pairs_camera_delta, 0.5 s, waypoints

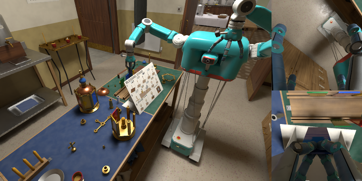R -45 -189 1226, -1 81 59, 97 -14 20, 3, tips 0 -8 123, 8 0 122, 0 8 123, -9 0 123. L 462 -191 727, 1 80 60, -86 -31 42, 126, tips 0 73 123, 73 0 123, 0 -73 123, -73 0 123. Base. Camera 1645, -1 -80 -60

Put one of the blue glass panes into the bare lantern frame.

R: position x=+8 y=-71 z=-93 rotation rx=+0.3 ry=+5.0 rz=+3.0 grip=-3 thumb thumb_x=+0 thumb_y=+13 thumb_z=-7 index index_x=-17 index_y=+0 index_z=-11 middle middle_x=+0 middle_y=-19 middle_z=-12 ring ring_x=+18 ring_y=+0 ring_z=-11 | L: position x=+0 y=+0 z=+0 rotation rx=+0.0 ry=+0.0 rz=+0.0 | base forward=+0 left=+0 turn_left=+0.0
